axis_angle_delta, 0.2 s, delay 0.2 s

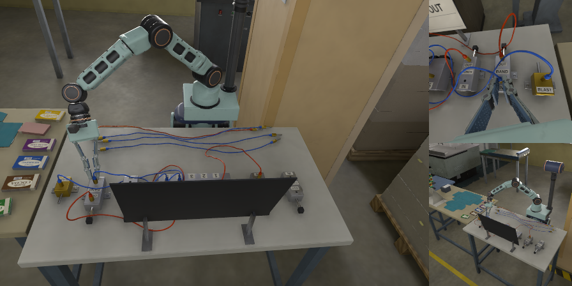R 502 -437 1010, 57 17 -80, 27 -96 -1, 11. Base. Camera 1203 -153 1809, -72 14 -68, 11 99 9

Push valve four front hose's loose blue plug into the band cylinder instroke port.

position: 0.0 0.0 -2.5; rotation: 0.07 0.99 -0.08 1.3; gripper: 0.0
base: 0.0 0.0 0.0
